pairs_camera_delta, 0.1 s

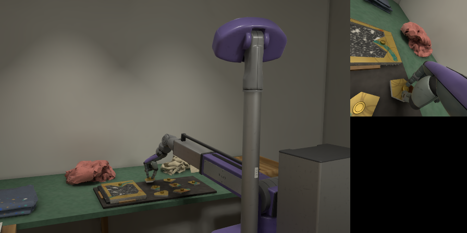R -133 325 1882, 1 99 11, -89 -4 45, 0, tips 15 36 121, 16 64 122, 7 32 72, -8 28 65, -17 31 57. Base. Camera 601, 0 -99 -12

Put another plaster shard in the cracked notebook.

position x=-1 y=-2 z=-2 rotation rx=+0.0 ry=-0.2 rz=-0.1 thumb thumb_x=+1 thumb_y=+9 thumb_z=-3 index index_x=+1 index_y=-9 index_z=-2 middle middle_x=+0 middle_y=+1 middle_z=-1 ring ring_x=-1 ring_y=+1 ring_z=-1 little little_x=+1 little_y=+0 little_z=+0 | base forward=+0 left=+0 turn_left=+0.0
